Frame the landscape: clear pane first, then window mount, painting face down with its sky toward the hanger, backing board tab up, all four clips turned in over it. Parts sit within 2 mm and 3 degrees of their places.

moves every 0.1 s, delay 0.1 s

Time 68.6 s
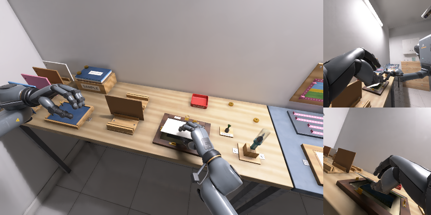C545 R517632339457565562493429570022t517527624i525565625m506565624r486565621e572622210 L425588332578548459438567460024t517474624i525433624m506433624r486433621e375574259 E500545

R498510495497499492500
R497505493498500495500t500499500i500502500m500502500r500502500
R497496492
R497488493
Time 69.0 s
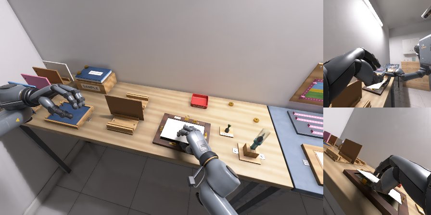C545 R516635337464572559485433573023t517526624i525566625m506566624r486566621e574621210 L425588332578548459438567460024t517474624i525433624m506433624r486433621e374574259 E500545

R498480495t500501500
R499476497
R499479498
R499485498
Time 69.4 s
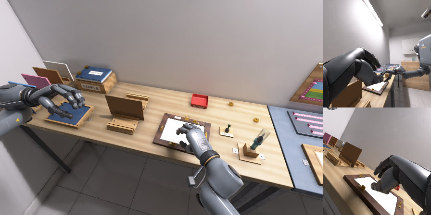C545 R516627335464572559485433573024t517527624i525567625m506567624r486567621e579619211 L425588332578548459438567460024t517474624i525433624m506433624r486433621e375574259 E500545

R499492499
Rt500499500
hold
hold
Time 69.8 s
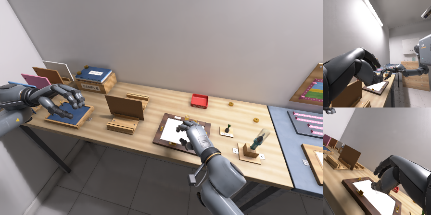C545 R515624334464572559485433573024t517526624i525567625m506567624r486567621e580619212 L425588332578548459438567460024t517474624i525433624m506433624r486433621e375574259 E500545

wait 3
R493494506497500503500
R485487512494501505500e504505528
R477480518491502508500e498509540
R472476522490503510500e487511547
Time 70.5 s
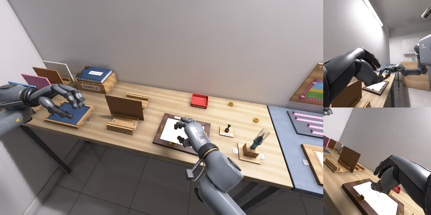C545 R511620338461574555490437577024t517526624i525567625m506567624r486567621e580621223 L425588332578548459438567460024t517474624i525433624m506433624r486433621e374574259 E500545

R468474525489503511500
R467474525488503512500
R466475525487503512500
R466478525488503512500e465500546
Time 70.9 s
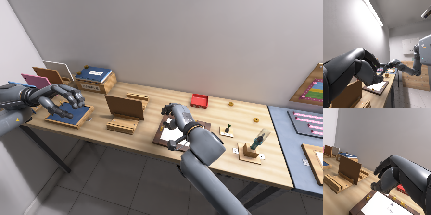C545 R496609348450575544503451587024t517526624i525567625m506567624r486567621e568625244 L425588332578548459438567460024t517474624i525433624m506433624r486433621e375574259 E500545

R466481526488503512500e477492548
R466486526488503512500e489485551
R466491526488503512500e495481550
R467496526488504512500e496478545
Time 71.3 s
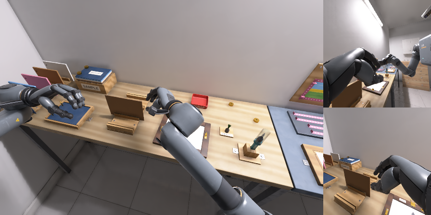C545 R480601359438571532515470594024t517526624i525567625m506567624r486567621e561619266 L425588332578548459438567460024t517474624i525433624m506433624r486433621e375574259 E500545

R468499525488504511500e493478539
R470502523489503511500e491480532
R473504520491502510500e491483525
R479503516493502508500e493485520
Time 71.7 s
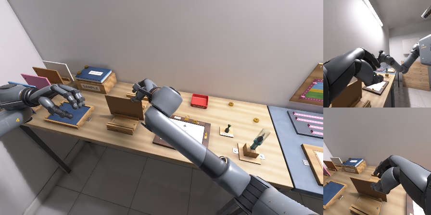C545 R466601370428565523523491597024t517526624i525567625m506567624r486567621e557610281 L425588332578548459438567460024t517474624i525433624m506433624r486433621e375574259 E500545

R486503511495502506500e495489514
R492502507497501504500e497492508
R496501503e499496504
hold
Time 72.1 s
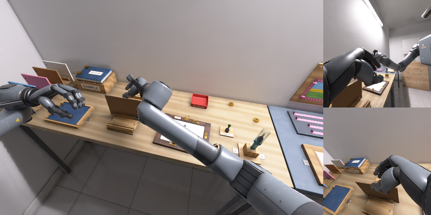C545 R460602374423561520525499597024t517526624i525567625m506567624r486567621e555607285 L425588332578548459438567460024t517474624i525433624m506433624r486433621e375574259 E500545

hold
hold
hold
R501500500499500500500
hold
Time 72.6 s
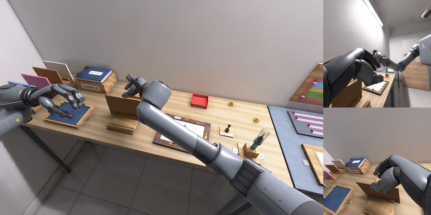C545 R460602374423561520525500597024t517526624i525567625m506567624r486567621e555606286 L425588332578548459438567460024t517474624i525433624m506433624r486433621e375574259 E500545

hold
hold
R496508501e502498502
R493517502t500503500i500498500m500497500r500498500e504496504
R492521503t500505500i500495500m500495500r500496500e500499501
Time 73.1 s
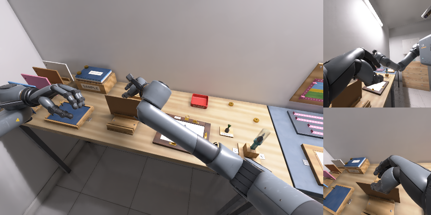C545 R459604375423561520525500597024t517526624i525567625m506567624r486567621e556606287 L425588332578548459438567460024t517474624i525433624m506433624r486433621e375574259 E500545

R492521503t500505500e496502498
R493518501t500505500i500495500m500495500r500496500e497501499
R495513500t500504500i500495500m500495500r500496500e499499500
R498507500t500504500i500495500m500495500r500496500e500499501
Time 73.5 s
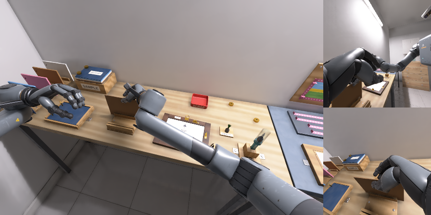C545 R456613376423561520525500597013t517532624i525561625m506561625r486562621e555606286 L425588332578548459438567460024t517474624i525433624m506433624r486433621e375573259 E500545

Rt500504500i500495500m500495500r500496500
Rt500505500i500495500m500495500r500496500
Rt500505500i499495500m500495500r500496500
R500500500t500505500i500495500m500495500r500496500
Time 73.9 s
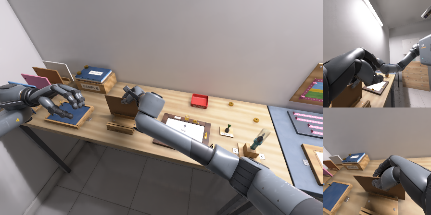C545 R455614376423561520525500597002t517537624i524555625m506555625r486558621e555606287 L425588332578548459438567460024t517474624i525433624m506433624r486433621e375574259 E500545

Rt500505498i500497499m500498499r501494500
R500498500t502517493i499491496m500496497r501493500
R500488500t503527487i499486493m500493495
R502477500501500500500t504530485i499484492m500492495r500495498
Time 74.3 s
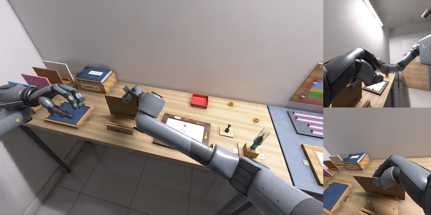C545 R455613376423561520525500597000t517538623i524553624m506554624r487553622e555605287 L425588332578548459438567460024t517474624i525433624m506433624r486433621e375574259 E500545

R511476497502500500500t504529486m500491496r501493497
R522479493503501499500
R537486490505501498500i499483492r500495498e533504490
R547492487507501498500e542506482
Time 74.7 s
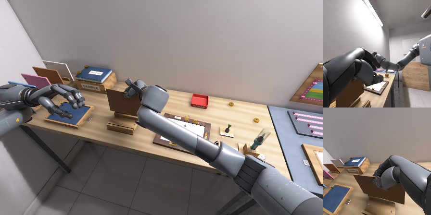C545 R462604374424561523526496597000t517540623i524554625m506552624r487551621e564605286 L425588332578548459438567460024t517474624i525433624m506433624r486433621e375574259 E500545

R552495486508501498500e544507476
R552496485509501497500e543505472
R550499483510501497500e542505467
R549502481512501497500e538506460
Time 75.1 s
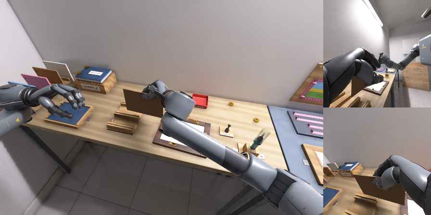C545 R484601368427560532527482595000t517540623i524554625m506552624r487551621e582608273 L425588332578548459438567460024t517474624i525433624m506433624r486433621e375574259 E500545

R545506479515501496500e531509453
R541509477517502495500e522511448
R535513477517502495500e510515443
R529514477518502495500e496519439
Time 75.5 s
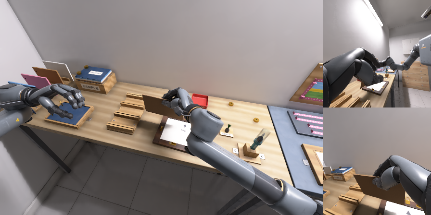C545 R504604359432556547527460587000t517540623i524554625m506552624r487551621e592612251 L425587332578548459438567460024t517474624i525433624m506433624r486433621e374573259 E500545

R525515477518502495500
R523516478518502495500
R520516480516502495500
R518517483512502495500
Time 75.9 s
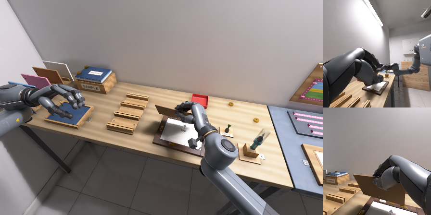C545 R515610350438546563526436572000t517540623i524554625m506552624r487551621e575623222 L425588332578548459438567460024t517474624i525433624m506433624r486433621e374574259 E500545

R513513488508501497500
R509508493506501498500
R505504497
hold
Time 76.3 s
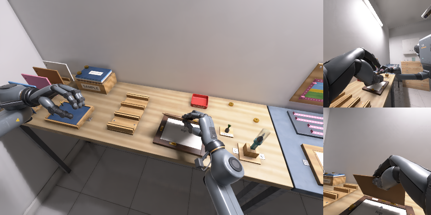C545 R521614345441541570524427564000t517540623i524554625m506552624r487551621e553625211 L425588332578548459438567460024t517474624i525433624m506433624r486433621e375574259 E500545

R501500500
hold
Li500499501
Lt515493500i501488502m500495502r500499500
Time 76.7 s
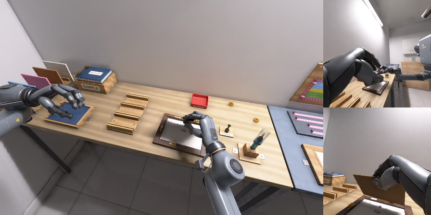C545 R521615345441541570524427564000t517540623i524554625m506552624r487551621e553625211 L425588332578548459438567460024t517474624i525433624m506433624r486433621e375574259 E500545

Lt539476492i503464498m500478505r499488502
Lt550458477i506441485m500444498r496459499
Rt505528487m500493496r500495498 Lt537444462i507439473m500431485r495442490
Lt504442456i504461477m500444479r494438474
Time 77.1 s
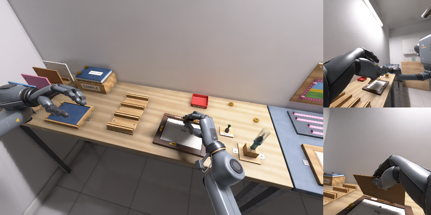C545 R521615345441541569524427564000t517540623i524554625m506552624r487551621e553625211 L425588332578548459438567460038t563446612i530388619m506396629r483408624e375574259 E500545

Lt487460470m500470482
Lt490484488i501494494m500488490r499488491
Lt495500501i499508508m500501500r500499500
Lt498514510i496537524m500536516r502523515
